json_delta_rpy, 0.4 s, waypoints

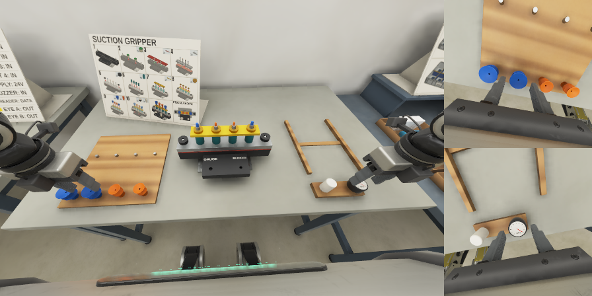R 272 -403 59, 0 0 -100, 0 -100 0, 53. L 290 348 63, 0 0 -100, 0 -100 0, 51. Base. Head -3 52. Camera 115 -4 426, 61 -3 -79, -5 -100 0

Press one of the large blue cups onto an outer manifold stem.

{"right": {"position": {"x": 0.3, "y": 0.6, "z": 0.8}}, "left": {"position": {"x": -0.1, "y": -2.0, "z": -18.0}, "rotation": {"roll": 0.0, "pitch": 0.1, "yaw": 0.0}}, "base": {"forward": 0.2, "left": -0.2, "turn_left": 0.0}, "head": {"pan": 0.0, "tilt": -0.1}}
